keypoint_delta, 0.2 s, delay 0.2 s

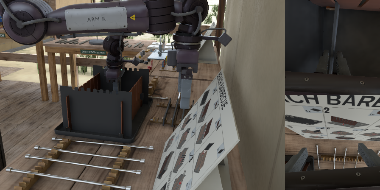R 107 236 654, 0 100 0, -8 0 -100, 110. L -99 390 1105, 5 98 20, -21 21 -96, 16. Base. Camera 457, 1 34 94, 100 -2 0

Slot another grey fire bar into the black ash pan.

R500500500500500500500500500 L499492498499501496502499506
